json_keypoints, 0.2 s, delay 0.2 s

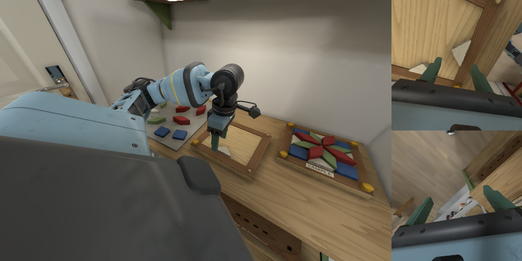R 412 -132 1061, 0 0 -100, 0 100 0, 110. L 384 365 881, 1 0 -100, -80 -60 -1, 64. Base. Head 68 39. Camera 182 79 1203, 29 72 -63, 93 -37 0
{"right": {"points": [412.5, -132.4, 1181.2, 412.3, -197.3, 1061.1, 412.4, -67.3, 1061.3]}, "left": {"points": [383.0, 365.7, 1000.9, 350.4, 340.2, 880.6, 417.9, 390.7, 881.2]}, "base": [0.0, 0.0, 0.000], "head": [1.190, 0.678]}

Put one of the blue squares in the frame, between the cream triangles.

{"right": {"points": [411.5, -131.9, 1181.6, 411.5, -196.8, 1061.6, 411.5, -66.8, 1061.6]}, "left": {"points": [329.2, 432.0, 1003.4, 300.2, 402.8, 883.0, 360.8, 461.5, 883.8]}, "base": [0.1, 0.1, 0.000], "head": [1.188, 0.677]}
